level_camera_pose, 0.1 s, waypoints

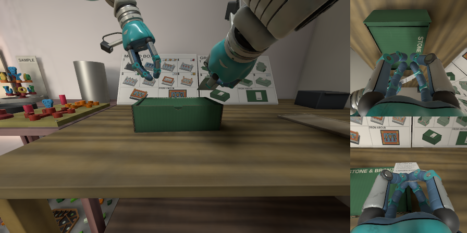R 109 -3 328, 2 39 92, 72 64 -28, 0, tips 0 -6 118, 8 0 118, 0 6 117, -6 0 118. L -66 -14 358, 34 94 2, -70 24 68, 12, tips 0 13 123, 12 0 123, 0 -13 123, -13 0 123. Base. Head 0 17. Camera 125, 0 30 96, 100 0 0
R527499332502539592572564472000t500500500i500500500m500500500r500500500 L484497339534594502430524568012t500500500i500500500m500500500r500500500 B500500500 E500500

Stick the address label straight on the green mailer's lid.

R510500328500539592572564473000t500511492i479500484m500480485r520500484 L484496339534594502430524568012m500501500 E498501
